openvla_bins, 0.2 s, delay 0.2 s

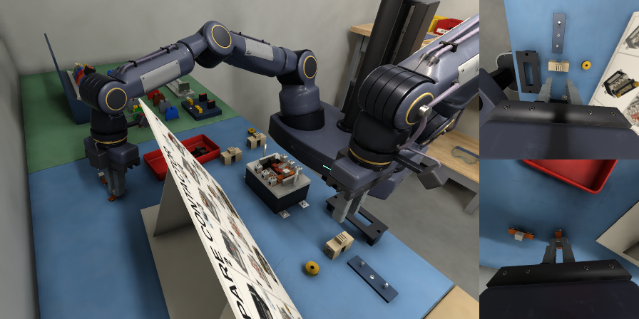R -285 67 639, -12 86 49, 89 31 -33, 11. L 194 93 502, -5 79 61, -84 30 -46, 27. Camera 479, 5 -79 -61

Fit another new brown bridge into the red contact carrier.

130 115 120 128 128 128 19 128 128 128 128 128 128 63
